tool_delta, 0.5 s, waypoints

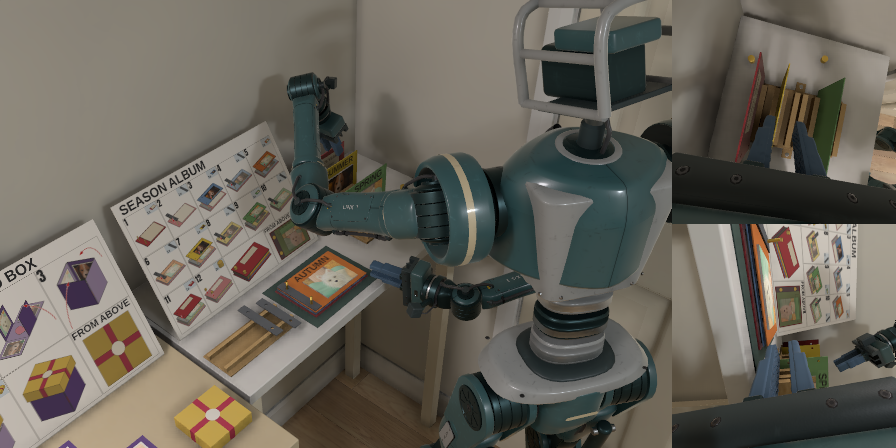R 85 1119 1266, -86 3 51, -9 -99 -9, 13. L -10 976 1532, 28 90 33, 77 0 -64, 22. Base. Camera 1155, 0 62 79, 100 0 0

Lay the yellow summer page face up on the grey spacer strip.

R500500500500500500499 L499493559501499500500 B500500500
